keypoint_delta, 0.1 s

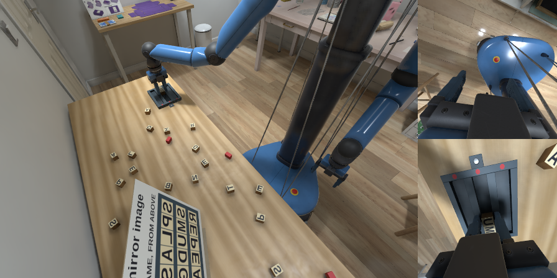R -300 632 886, 1 100 0, -85 1 -53, 33. L 491 823 422, 0 100 0, -67 0 74, 94. Base. Camera 1448, -4 77 63, 100 6 0

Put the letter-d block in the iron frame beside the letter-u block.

R500479496499501500498501501 L500500500 B500500500
